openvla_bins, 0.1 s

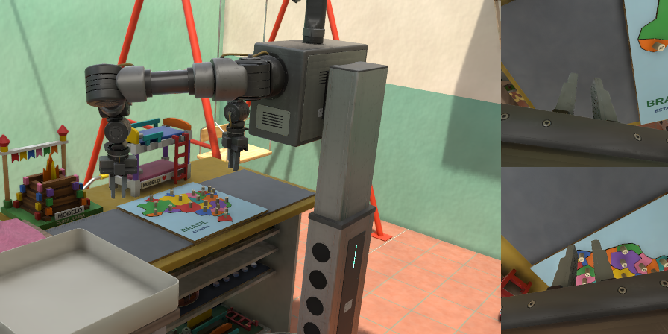R -64 -3 2155, -7 95 31, 55 29 -78, 21. L -415 84 1815, -7 95 31, 95 -4 32, 21. Base. Camera 798, 7 -95 -31

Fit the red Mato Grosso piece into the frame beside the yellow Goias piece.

done
